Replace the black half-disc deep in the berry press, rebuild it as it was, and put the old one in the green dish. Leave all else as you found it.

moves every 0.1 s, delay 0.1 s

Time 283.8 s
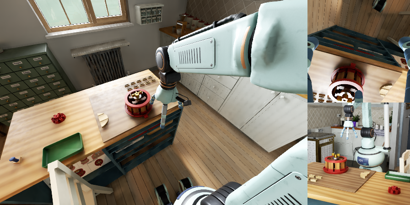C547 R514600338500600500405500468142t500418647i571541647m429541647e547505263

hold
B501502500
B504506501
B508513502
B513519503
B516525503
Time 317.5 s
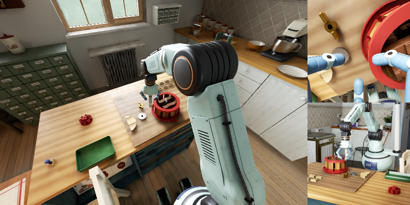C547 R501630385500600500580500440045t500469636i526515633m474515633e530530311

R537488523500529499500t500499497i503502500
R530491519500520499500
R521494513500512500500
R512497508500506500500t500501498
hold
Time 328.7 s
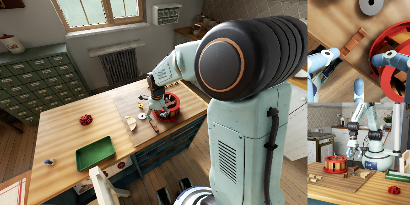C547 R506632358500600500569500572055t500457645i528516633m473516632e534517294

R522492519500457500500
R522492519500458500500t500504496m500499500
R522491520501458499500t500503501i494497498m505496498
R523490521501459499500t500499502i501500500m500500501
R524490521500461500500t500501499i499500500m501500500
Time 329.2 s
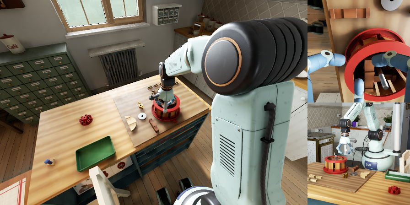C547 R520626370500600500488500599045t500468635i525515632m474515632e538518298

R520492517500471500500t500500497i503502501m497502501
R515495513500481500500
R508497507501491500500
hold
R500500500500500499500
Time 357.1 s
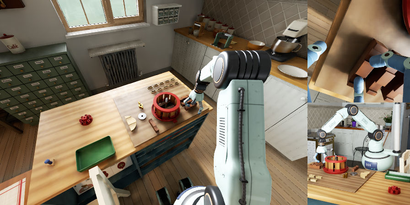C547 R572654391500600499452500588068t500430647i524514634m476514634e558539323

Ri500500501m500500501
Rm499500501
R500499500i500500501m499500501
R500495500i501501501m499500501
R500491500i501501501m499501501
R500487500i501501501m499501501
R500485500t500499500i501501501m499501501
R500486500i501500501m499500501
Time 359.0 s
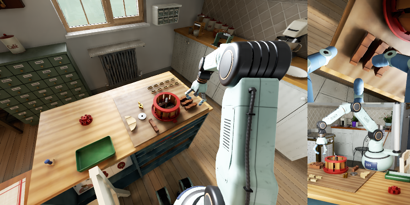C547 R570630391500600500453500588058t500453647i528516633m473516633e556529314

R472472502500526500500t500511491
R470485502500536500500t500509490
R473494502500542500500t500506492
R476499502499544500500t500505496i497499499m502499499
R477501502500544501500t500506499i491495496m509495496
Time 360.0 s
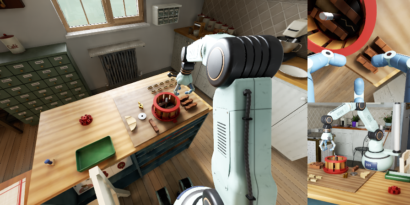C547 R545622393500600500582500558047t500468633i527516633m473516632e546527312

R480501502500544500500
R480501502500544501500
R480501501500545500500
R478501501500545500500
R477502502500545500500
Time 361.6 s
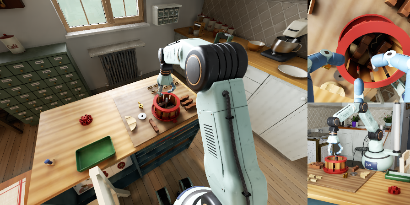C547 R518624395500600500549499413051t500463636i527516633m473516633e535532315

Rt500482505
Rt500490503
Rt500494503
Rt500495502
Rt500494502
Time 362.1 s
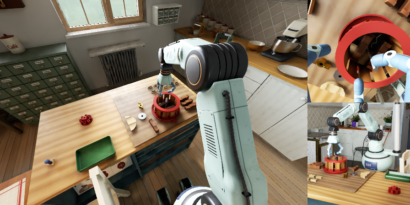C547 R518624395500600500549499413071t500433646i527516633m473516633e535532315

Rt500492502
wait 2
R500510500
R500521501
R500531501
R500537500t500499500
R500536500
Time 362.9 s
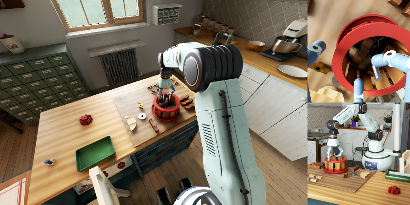C547 R518634395500600499549499413072t500430647i527516633m473516633e535536318

R500530500
R500521500t500499500
R500514499
R500506500
R500502500
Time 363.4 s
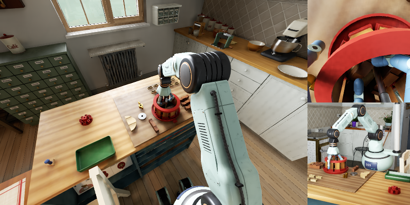C547 R518647395500600499549499413073t500429647i527516633m473516633e534540322

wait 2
Ri497498502m503498502
hold
Ri496498502m503498502
Ri493496496m507496496
Ri493496496m507496496
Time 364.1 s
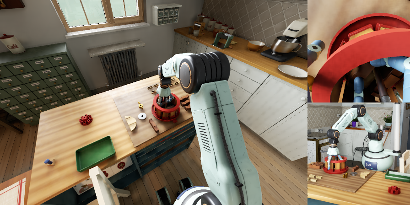C547 R518647395500600500549500413070t500429647i525514635m475514634e534540322

Ri493496496m507496496
Ri493497496m507497496
Ri492498496
Rt500501500
Rt500502500
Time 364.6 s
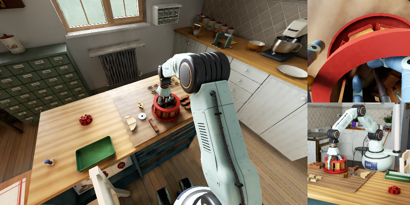C547 R518647395500600500549499413065t500429647i522511632m477511632e534540322

hold
hold
R500492500i495499498m505500498
R500483500
R500471500
R500459500
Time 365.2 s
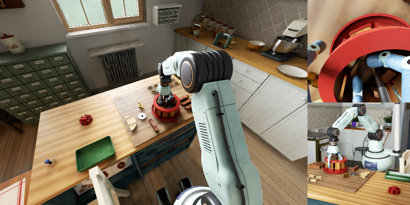C547 R518640395500600500549500413063t500431647i522510632m477511632e534537319

R499450499
R498445497i495500498m504500498
R491452484500495500500
R482464470500487500500
R477488460500473500500
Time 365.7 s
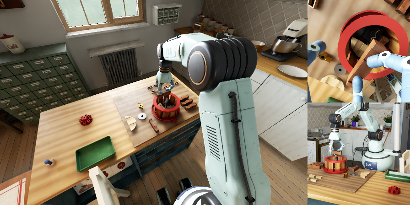C547 R515616390500600500554500416063t500431647i522511632m477511632e535528311

R476510458500462500500
R477519460499457500500
R479520464499456500500
R480519465500456500500
R480519464500456500500
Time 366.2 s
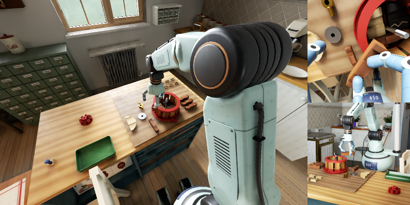C547 R501623367500600501599500483064t500431647i522511632m477511632e532518296

R479523463499456500500
R478528463499458501500
R480537467499469501500
R485545472500481500500
R491544483500491500500
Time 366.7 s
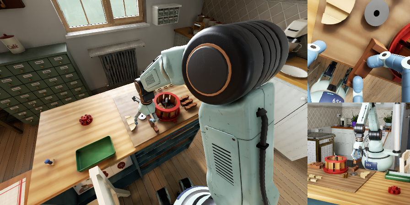C547 R491641348500600500589499546064t500431647i522511632m477511632e527519295

R495536492
R498525498
R500516499
R501508500
hold
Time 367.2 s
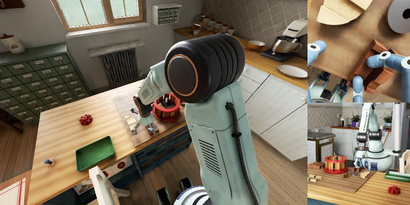C547 R489654346500600500588500548064t500431647i522511632m477511632e522524300

hold
hold
Ri502501499m498501499
Ri504503502m496503502
Ri503504502m497504502
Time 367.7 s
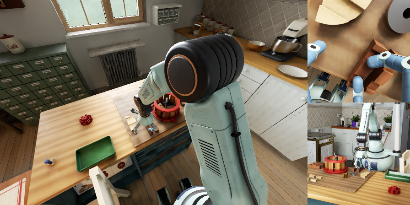C547 R489654346500600500588500548064t500431647i522511632m477511632e522524300

Ri504504502m497504502
Ri504503502m497503502
Ri502501501m499501501
Ri500500501m501499501
Ri498499501m502499501
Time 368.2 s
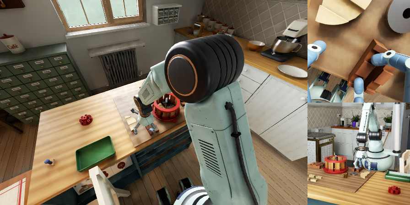C547 R489654346500600500588500548071t500431647i527515635m474515635e522524300

Rt500498500
Ri499500501m501500501
Rt500498500i500500501m500500501
Rt500498500
Rm500500501
R500496500i500501501
R500491500i499501501m500500501
R500487500i500501501m499500501
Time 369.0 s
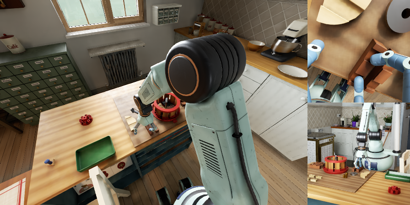C547 R490652346500600500588500548072t500427647i526515637m474515637e523524300

R500485500i501500501m499501501
R500485500i502500501m498501501
R500488500i502500501m499501501
R499494500t500499500i502501501m499501501
R499498500i501501501m499501501
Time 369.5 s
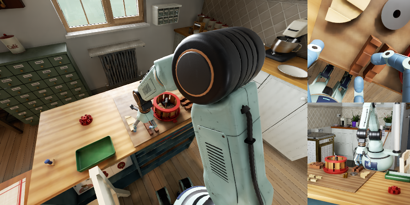C547 R489645346500600500588500548074t500427647i527515638m473516638e525521296

R500500500i501501501m499501501
Ri501501501
Ri501501501m499500501
Rm499500501
R501494501t500523500i500500495m500500495
R502483502
R510475508500493500500t500520500i500499495m500500495
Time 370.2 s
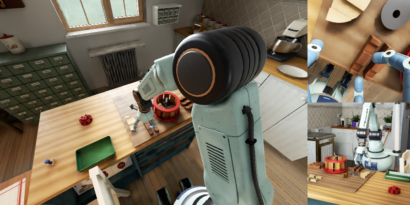C547 R490644346500600500588500548075t500430647i529517639m471517639e526520295

R521472517500482500500t500511499i500500497m500500497
R530476524500472500500t500509499
R532483526500463500500t500511494
R531490525500458500500t500511492
R530491525500457499500t500509491
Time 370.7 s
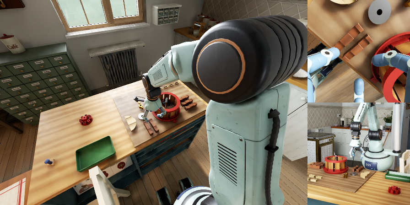C547 R501632356499600500562500578056t500456645i528516633m472516633e533517293

R529492524501457499500t500507492
R529492523501456500500t500505495i499499500m501499500
R530491524500457500500t500505499i493496497m507496497
R532491526500460499500t500499501i500500499m500500499
R528492523501468499500t500501499i500500499m500500499
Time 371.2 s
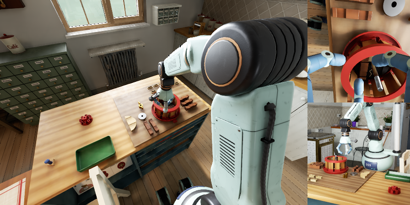C547 R518627369499600500485500599046t500468635i527515633m473515633e538518297

R521494517501478500500t500499497i503502501m496502501
R512496510500488500500i502501501m498501501
R505499504
R501500501
hold
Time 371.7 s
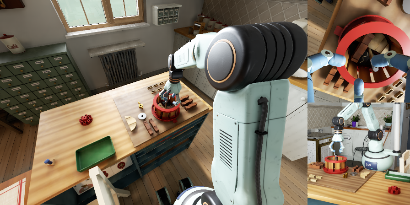C547 R528624377499600500451500587048t500468633i527516632m473516632e540520301

hold
Rt500478509
hold
Rt500478508
Rt500488504
Rt500493502
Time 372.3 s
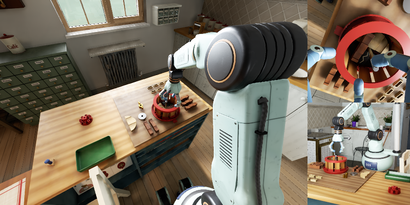C547 R528624377500600500451500587062t500447641i527516632m473516632e540520301

Rt500495502
Rt500494502
Rt500492502
Rt500492502
hold
Rt500498501
hold
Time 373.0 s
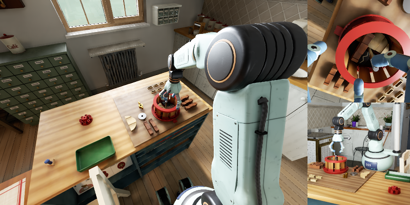C547 R528624377500600500451500587073t500431647i527516632m473516632e540520301

R500502500
R500510500
R500520500t500499500
R500530500
R501537499
R500535500t500499500
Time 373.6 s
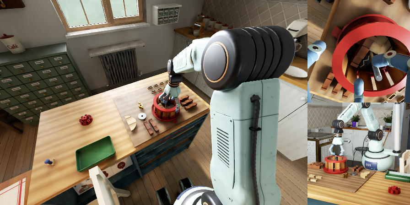C547 R528634377500600500451500587073t500430647i527516632m472516632e539524306

R500530500
R500522500
R500514500
R500507500
hold
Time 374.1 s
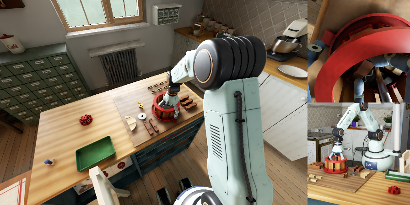C547 R528647377500600500451500587074t500429647i527516632m472516632e539528311

hold
hold
Ri497498502m503498502
hold
Ri493496497m507496497
Ri493496497m507496497
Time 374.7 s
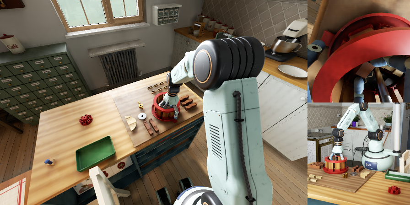C547 R528647377499600500451500587070t500429647i525515634m475515634e539528311

Ri493496496m507496496
Ri493496496m507496496
Ri493497496m507497496
Rm507498496
Rt500502500i493499497m507499497
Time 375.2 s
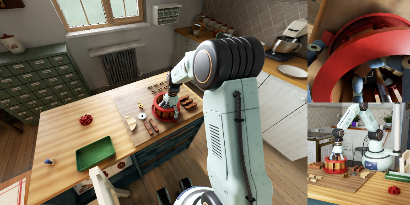C547 R528647377499600500451500587065t500429647i523511631m477510631e539528311

hold
hold
R500493499
R500484499i496500498m504500498
R500473500
R500464501
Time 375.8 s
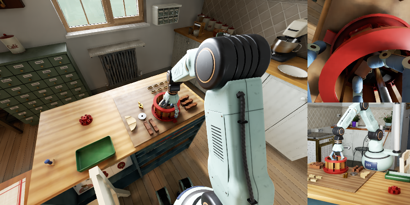C547 R528642377499600500451500587063t500431647i523511631m477510631e539527309

R500454501
R503449500
R519460501
R536478503
R548499505
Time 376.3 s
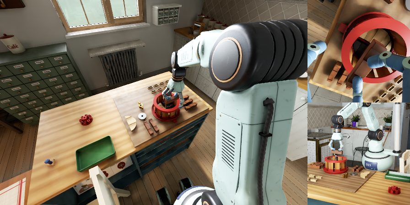C547 R536619378499600500451500587063t500431647i523511631m477511631e543518299

R553515505500500499500
R554521505
R554521505
R554522504
R551525504
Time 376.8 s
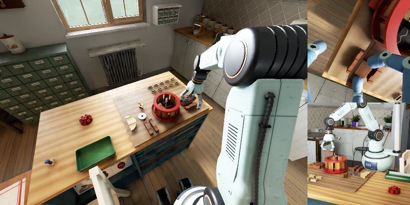C547 R563628380500600500451500587063t500431647i523511631m477511631e551521304

R538535503
R523544502500501499500
R511542501
R503534500
R500523499
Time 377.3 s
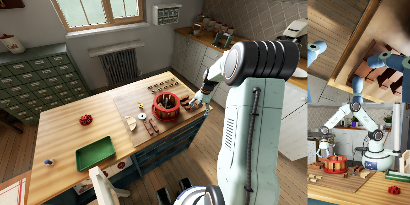C547 R578648381500600499452500588063t500431647i523511631m477511631e559531315

R499514500
R499507500
hold
hold
Ri502501499m498501499
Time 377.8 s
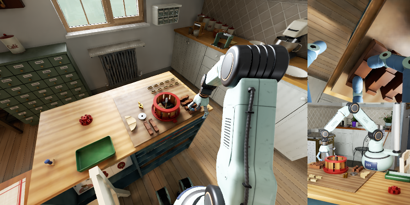C547 R578654381500600500452500588063t500431647i523511631m477511631e560534318

Ri502502500m498502500
Ri503504502m497504502
Ri503504502m497504502
hold
Ri500500502m500501502
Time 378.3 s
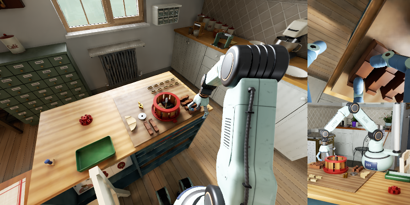C547 R578654381500600500452500588070t500431647i526515632m474515632e560534318

Ri499499501m502499501
Ri498499501m502499501
Ri499499501m501499501
Rt500499500
Rt500498500i500500501m500500501
Ri500500501m500500501
R500499500
R500495500i500501502m499501502
R500491500
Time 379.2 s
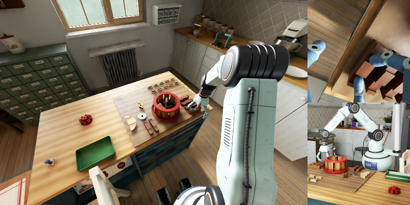C547 R578654381500600500452500588069t500429647i525514635m475514635e560534318

R500487500i501501502
R500485500t500499500i502501502m499501502
R500486500
R500488500t500499500
R500493500t500499500i502501502m498501502
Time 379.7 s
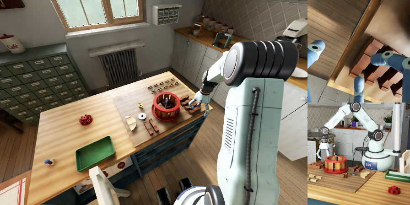C547 R578646381500600500452500588073t500428647i527516638m473516638e559530314

hold
hold
Ri502501501m498501501
R500498500t500514500i501500495m500500495
R497490501500499500500t500522500m500500495
R491482502500495501500t500521500i500500495m500500495
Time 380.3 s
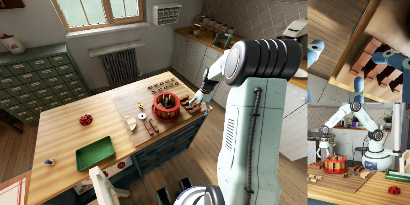C547 R578644381500600500452500588072t500434647i529517638m472517637e558529313

R478480505500483501500t500515500i499500497m500500497
R466483508499471502500t500511498
R463485509499464502500t500512494
R465486509500461503500t500511490i500500499m500500499
R466487508500459504500t500510489
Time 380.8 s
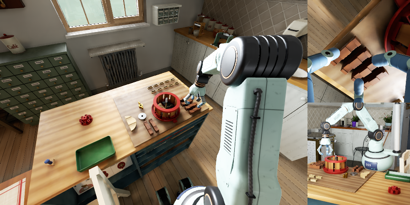C547 R565635384498600499422499563056t500457645i528516633m472516633e554527311

R467488508500459504500
R467489508501459504500t500504496i500499500m501499500
R467489508501460504500t500503501i494496497m506496497
R466487508501462504500t500499502i500499500m500499500
R465487508502466504500t500501499i499500500m501500500
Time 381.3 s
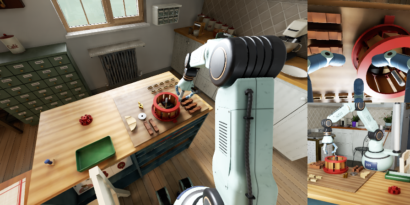C547 R546629388493600496401493490047t500468634i527515632m473515632e548528312

R472490506502475503500t500500497i503502501m497502501
R480493504501485502500
R490497503500494501500
hold
R500500500
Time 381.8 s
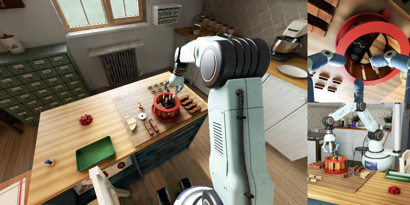C547 R533624391491599495413490452048t500468633i527516632m473516632e543529314

hold
Rt500489505
Rt500484510
Rt500476508
Rt500467502
Rt500464497
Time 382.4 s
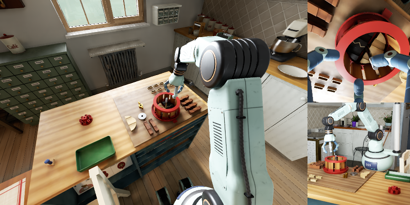C547 R533624391491599495413489452061t500449642i528516632m472516632e543529313

Rt500467495
Rt500476495
Rt500483496
Rt500485495
Rt500487494
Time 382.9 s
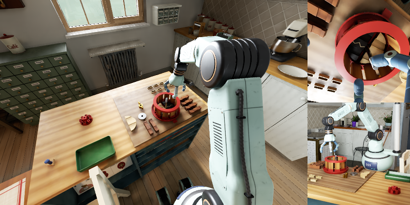C547 R533624391491599495413489452089t500406636i528516632m472516632e543529313

Rt500489494
Rt500490493
Rt500493495
R500502500
R501512500
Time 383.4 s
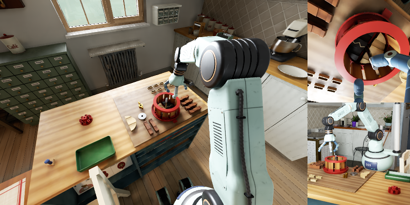C547 R533624391491599495413489452100t500389627i528516632m472516632e543530314

R501525501500499500500
R501537501
R500545500
R500544500
R500540500
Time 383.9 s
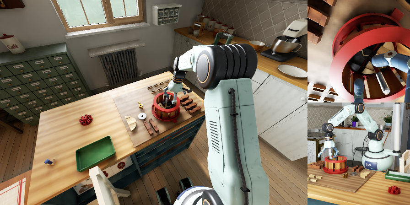C547 R533639392491599494413489451101t500389626i528516632m472516632e543535319

R500529500
R500518499
R500508500
R500503500
hold
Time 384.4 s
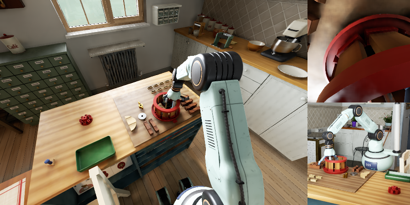C547 R533653392491599494413489451101t500389626i528516632m472516632e543541324

hold
Ri497498502m503498502
hold
Rt500500501i497498502m503498502
Ri493496497m507496497
Ri493496496m507496496
Rt500500501i493496496m507496496
